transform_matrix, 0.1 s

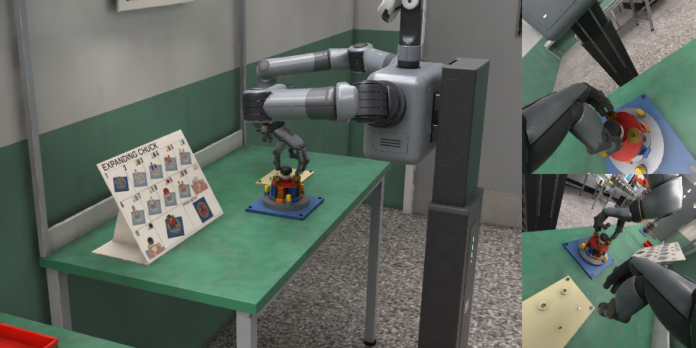R 610 -240 172, 0 0 -100, -35 94 0, 28, tips 17 25 123, 26 69 125, 6 70 124, -13 40 66. L 431 -33 135, 8 1 -100, 98 17 8, 51, tips 16 -11 123, 26 -78 125, 6 -78 125, -13 -41 67. Base. Camera -498 1934 813, 44 -84 -31, -89 -46 0
right matrix: -0.938 -0.347 -0.001 0.610 -0.347 0.938 -0.003 -0.240 0.001 -0.002 -1.000 0.172; gripper: 0.028; thumb: 0.017 0.025 0.123; index: 0.026 0.069 0.125; middle: 0.006 0.070 0.124; ring: -0.013 0.040 0.066
left matrix: -0.168 0.983 0.081 0.431 0.986 0.167 0.008 -0.033 -0.006 0.081 -0.997 0.135; gripper: 0.051; thumb: 0.016 -0.011 0.123; index: 0.026 -0.078 0.125; middle: 0.006 -0.078 0.125; ring: -0.013 -0.041 0.067
base: 0.000 0.000 0.000

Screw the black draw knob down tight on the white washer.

right matrix: -0.938 -0.347 0.000 0.609 -0.347 0.938 -0.002 -0.240 0.001 -0.002 -1.000 0.172; thumb: 0.018 0.025 0.123; middle: 0.006 0.070 0.125; ring: -0.013 0.040 0.067
left matrix: -0.219 0.973 0.076 0.431 0.976 0.219 0.010 -0.034 -0.007 0.077 -0.997 0.135; gripper: 0.035; thumb: 0.014 -0.016 0.123; index: 0.027 -0.078 0.125; ring: -0.013 -0.040 0.067
